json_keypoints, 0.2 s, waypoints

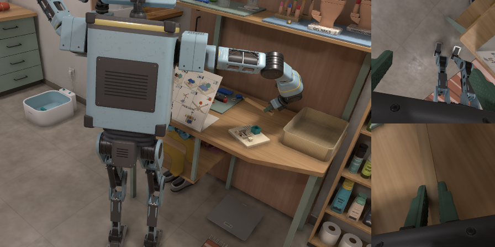R 316 -672 65, 46 43 -78, 71 -71 3, 15. L 380 261 358, 0 0 -100, 0 -100 0, 110. Base. Camera -1281 -305 900, 85 4 -53, 10 -99 8
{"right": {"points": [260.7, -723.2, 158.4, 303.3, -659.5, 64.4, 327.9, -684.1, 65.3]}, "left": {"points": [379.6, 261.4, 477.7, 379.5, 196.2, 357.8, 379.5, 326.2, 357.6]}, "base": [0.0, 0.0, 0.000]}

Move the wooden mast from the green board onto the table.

{"right": {"points": [258.2, -728.6, 159.4, 303.0, -670.3, 64.0, 317.2, -684.5, 64.1]}, "left": {"points": [379.7, 261.5, 477.6, 379.5, 196.3, 357.7, 379.6, 326.3, 357.6]}}
